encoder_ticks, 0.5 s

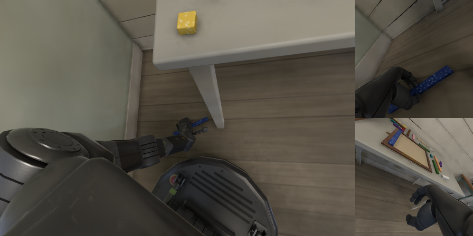R joints 74 104 -17 121 103 -73 17, 477 -399 800, 0 0 -100, 99 17 0, 34, tips 15 23 124, 24 71 125, 7 71 125, -10 40 66, -21 40 59. L joints 30 10 -45 27 -53 -38 147, 321 312 19, 1 0 -100, -59 -80 0, 18, tips 15 -30 124, 24 -63 125, 6 -63 125, -9 -41 57, -21 -41 53. Torso joints 7. Base. Head 35 52. Camera 292 42 983, 3 35 -93, 49 -82 -29
2895,3233,1857,3420,3219,1220,2245,34,15,23,124,24,71,125,7,71,125,-10,40,66,-21,40,59,2391,2167,1532,2350,1443,1615,3723,18,15,-30,124,24,-63,125,6,-63,125,-9,-41,57,-21,-41,53,7,0,0,2048,2446,2640

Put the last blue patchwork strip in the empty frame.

2895,3233,1856,3420,3219,1220,2245,34,15,23,124,24,71,125,7,72,125,-10,40,66,-22,40,59,2254,2287,1599,2711,1584,1500,3509,3,16,-41,121,23,-58,124,6,-58,124,-10,-42,56,-21,-42,51,7,0,0,2048,2446,2640
